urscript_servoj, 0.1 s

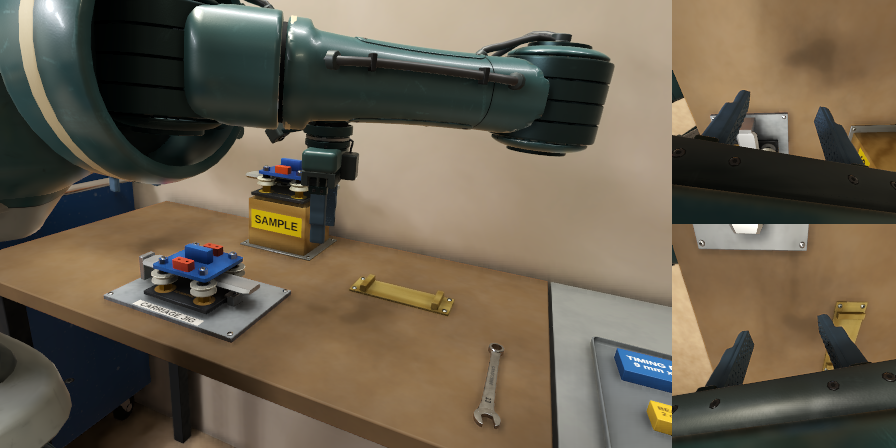R joints 86 60 -87 127 -92 90 -37, 357 -218 152, 0 0 -100, 97 24 0, 70. L joints 99 53 -102 120 -88 83 -39, 387 201 152, 0 0 -100, 97 -26 0, 70. Torso joints 414. Base. Camera -208 -482 365, 87 38 -32, 41 -91 6
servoj([1.4974, 1.0475, -1.5204, 2.2228, -1.6095, 1.5780, -0.6426]) # right
rq_move(93) # right
servoj([1.7261, 0.9294, -1.7833, 2.0989, -1.5316, 1.4480, -0.6736]) # left
rq_move(92) # left
set_torso([0.414])
set_base([0.000, 0.000, 0.0000])

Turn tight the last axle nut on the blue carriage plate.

halt
